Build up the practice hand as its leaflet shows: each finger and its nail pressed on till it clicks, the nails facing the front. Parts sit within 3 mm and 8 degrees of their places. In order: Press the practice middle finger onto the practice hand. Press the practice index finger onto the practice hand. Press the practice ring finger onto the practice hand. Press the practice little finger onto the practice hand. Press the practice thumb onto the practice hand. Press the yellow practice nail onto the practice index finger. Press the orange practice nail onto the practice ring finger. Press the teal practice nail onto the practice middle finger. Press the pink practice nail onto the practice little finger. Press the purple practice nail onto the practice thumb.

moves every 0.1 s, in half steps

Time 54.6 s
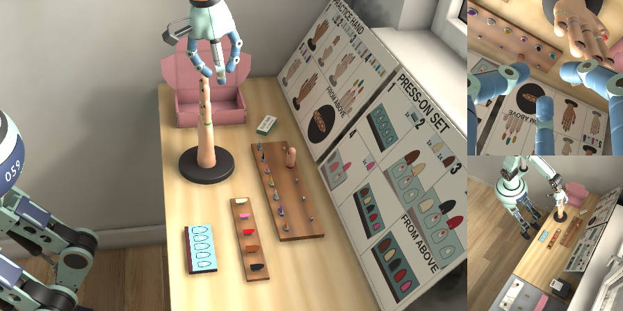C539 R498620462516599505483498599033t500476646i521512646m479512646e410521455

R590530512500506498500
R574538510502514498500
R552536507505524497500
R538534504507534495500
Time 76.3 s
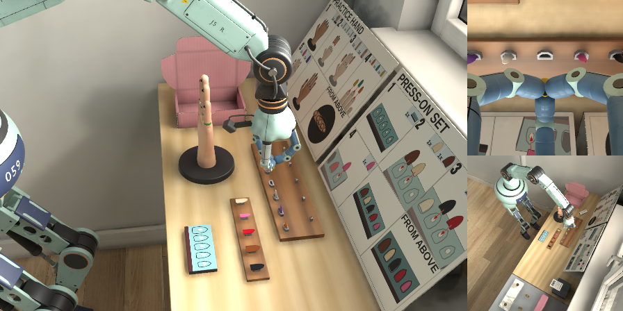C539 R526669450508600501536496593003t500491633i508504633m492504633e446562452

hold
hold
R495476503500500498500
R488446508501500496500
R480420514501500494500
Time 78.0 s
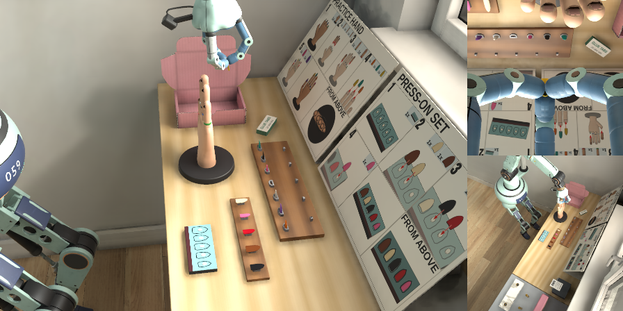C539 R499618468521598503535489593003t500491633i508504633m492504633e407520457

R435500541
R445510537
R454522531
R473534519
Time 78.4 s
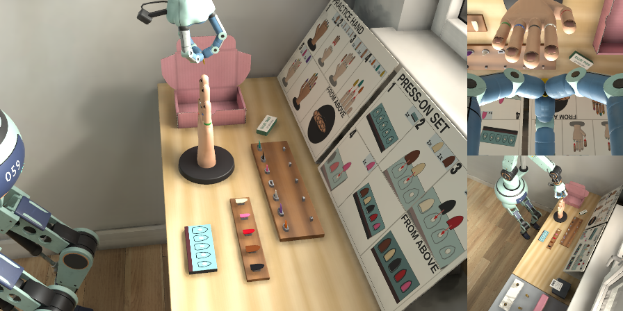C539 R486620476521598503535489593003t500491633i508504633m492504633e400516458

R488540506
R498528500
R500510500
hold
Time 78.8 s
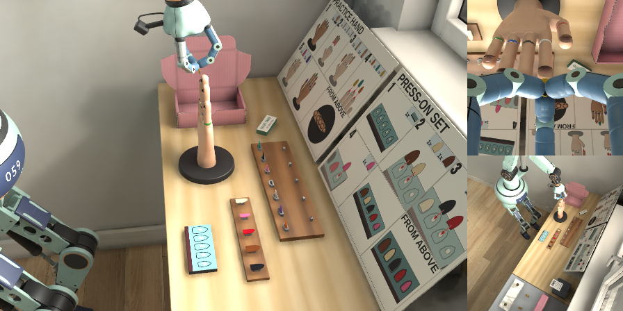C539 R484626478520598504535489593003t500491633i508504633m492504633e402517459

hold
R500504500
R500510500
R500516500
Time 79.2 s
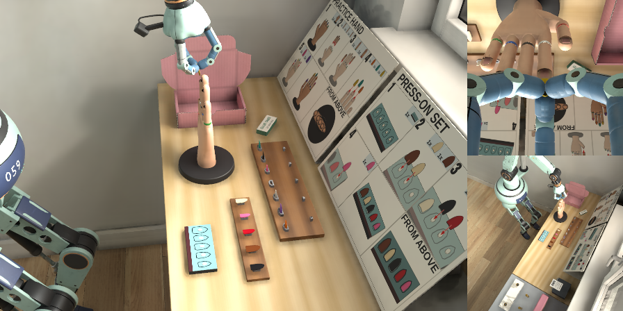C539 R484628478520598504535489593003t500491633i508504633m492504633e402517459

R500518500
R500512500
Ri499499499m501499499
hold
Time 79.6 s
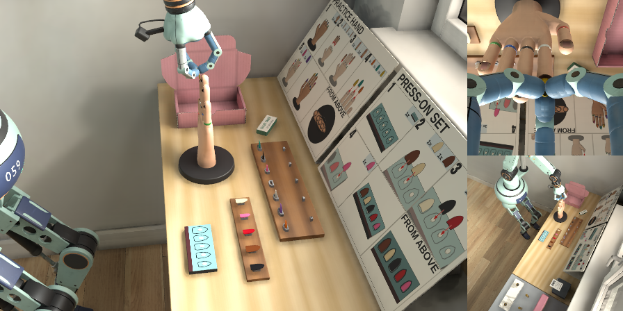C539 R484630478520598504535489593003t500491633i508504633m492504633e403518459

hold
R502504498
R504506499
R504508501
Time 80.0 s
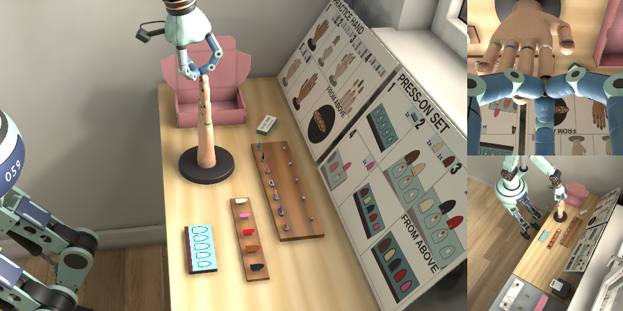C539 R484630478520598504535489593003t500491633i508504633m492504633e404518459

R500510500
Ri499500500m501500500
R500502500t500499500i501501500m499501500
Rt500496500i503502500m497502500
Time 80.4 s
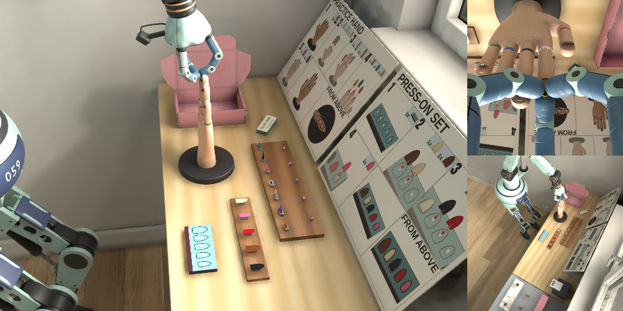C539 R484632478520598504535489593004t500490633i509505633m492505633e405518460

Rt500494500i505503500m495503500
Rt500493500i506504500m493504500
Ri504503500m493504500
Rt500498500m496502500
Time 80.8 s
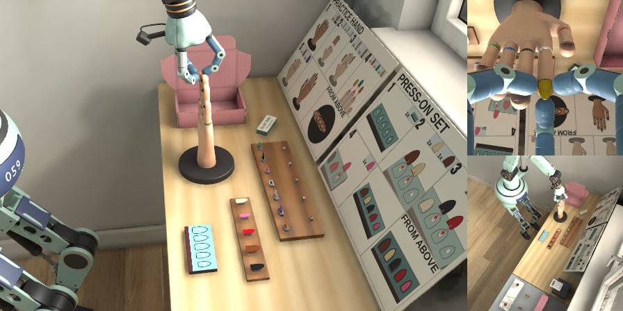C539 R484632478520598504535489593018t500483633i514508633m485509632e405518460

Rm499500500
Rm501500500
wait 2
R500490500
R498482500
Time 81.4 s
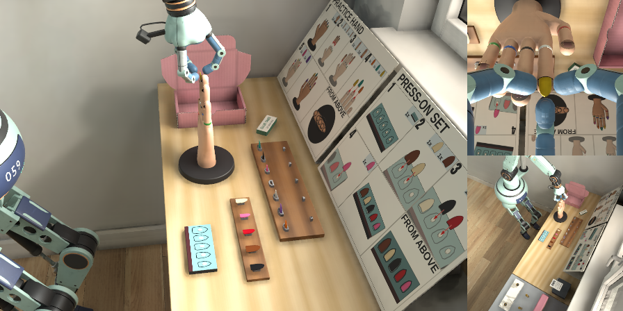C539 R484630478520598504535489593018t500483633i515509633m485509632e404518460

R492484498
R488492499
R484498498
R484502498
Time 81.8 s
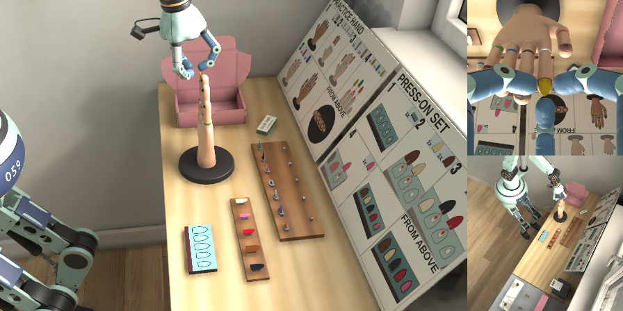C539 R482629477520598504535489593018t500483633i515509633m485509632e401517459

R490506498
R496510499
R500510500
R502508500
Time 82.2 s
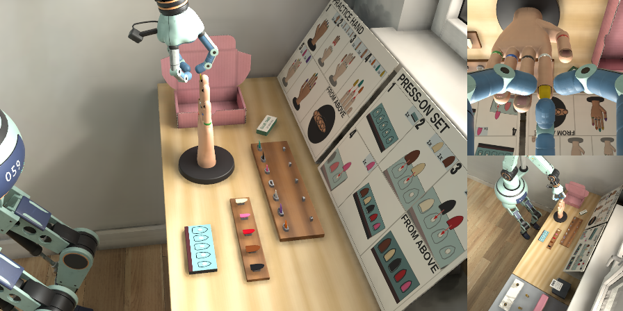C539 R481630477520598504535489593018t500483633i515509633m486509631e401517459

R502506500m500500501
hold
R500498500m499500503
R498492500
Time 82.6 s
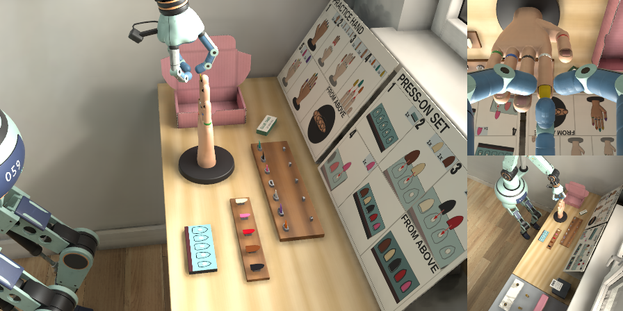C539 R481630477520598504535489593018t500483633i515509633m486508632e401517459

R500480500
R500472500
R500480500m500500499
hold
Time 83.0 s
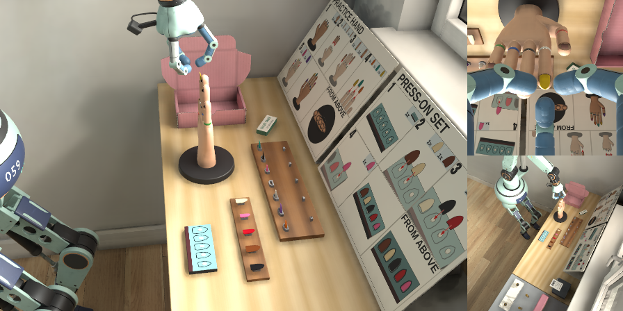C539 R481626477520598504535489593018t500483633i515509633m485508633e399516458

hold
R500500500
R500496498
R511484486
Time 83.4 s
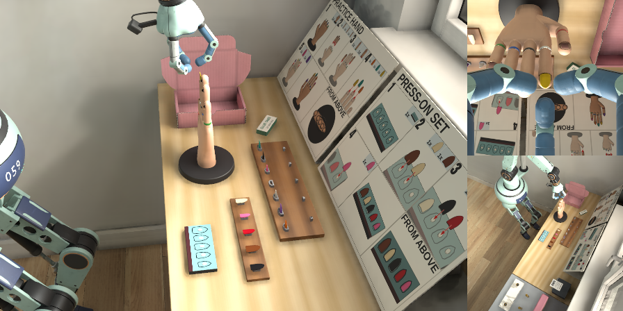C539 R481625477520598504535489593018t500483633i515509633m485508633e399515458

R525476471
R544482448
R561494430
R569502419
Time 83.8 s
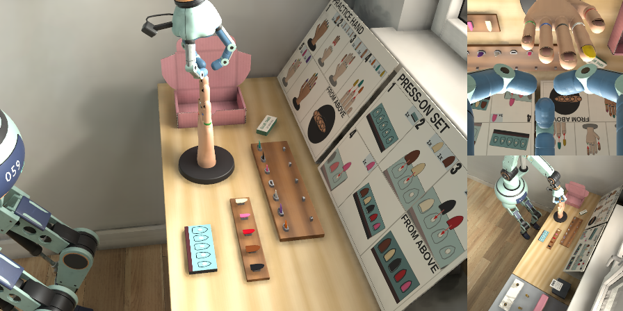C539 R492622464520598504535489593018t500483633i515509633m485508633e403517456

R569506419
R567514421
R564526424
R561544428498500502500
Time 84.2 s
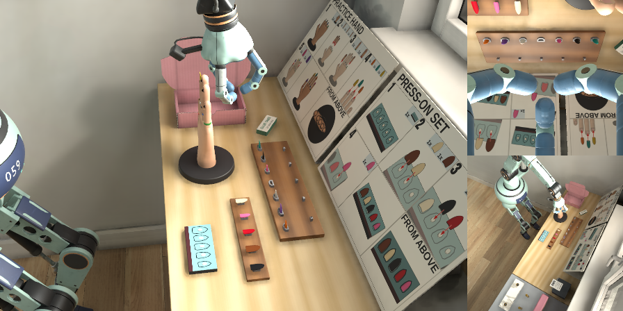C539 R506626447519598504535490593018t500483633i515509633m485508633e415525451

R558558433497500503500
R550570440497500503500
R545576445499500504500
R545580447499500506500
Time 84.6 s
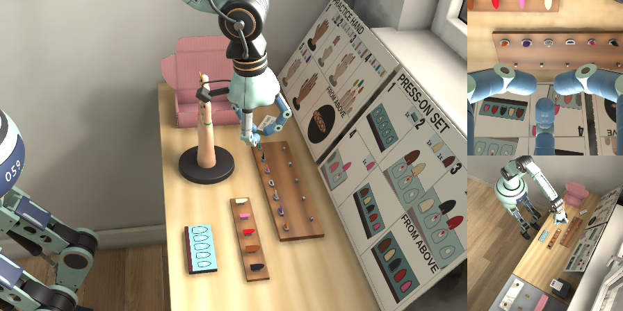C539 R517641434515599503535492593018t500483633i515509633m485508633e430538445

R544582448499500506500
R542582448497500503500
R542582450497500503500
R539576455499500504500
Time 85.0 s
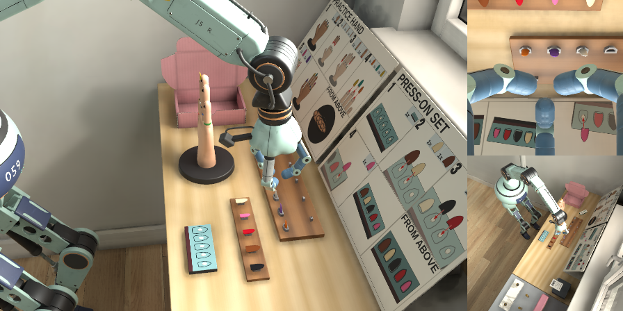C539 R526659422510599502535495593018t500483633i515509633m485508633e442557439

R533572464499500504500
R524564475
R516558483498500500500
R510552492
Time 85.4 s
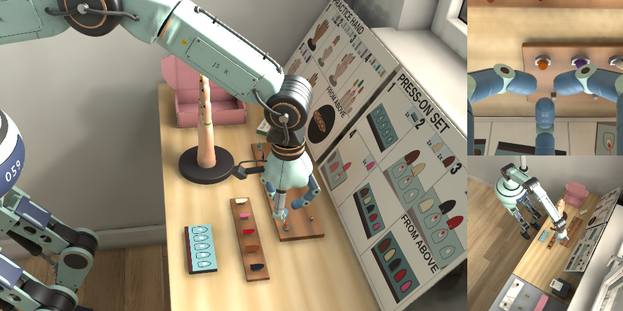C539 R531671417508600502535496594018t500483633i515509633m485508633e449573435

R507546497
R504526499
R500510500
hold
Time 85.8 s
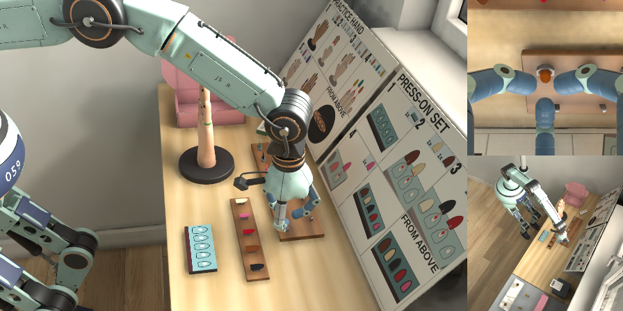C539 R531677417508600501535496593018t500483633i515509633m485508633e450578435

hold
R500508500
R498516500
R498520500
